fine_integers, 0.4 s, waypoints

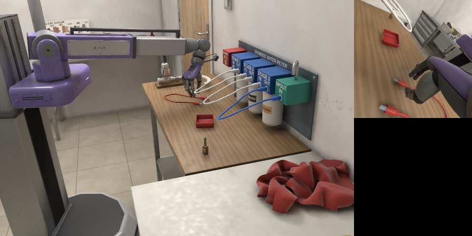R 632 210 860, 6 -3 -100, -57 -82 -1, 29, tips 15 26 122, 24 69 123, 7 70 122, -9 31 78, -18 32 70. Base. Camera 682 -1296 1415, -9 91 -41, 100 7 -6
63182,20970,86020,29838,-9438,1090,2912,1484,2557,12160,2382,6919,12258,688,7019,12238,-870,3134,7825,-1807,3240,6996,0,0,0

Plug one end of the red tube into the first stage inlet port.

63244,20324,81440,29764,-9555,951,2919,1476,2575,12158,2384,6914,12258,685,7081,12206,-872,3095,7687,-1770,3280,7043,-3,4,1
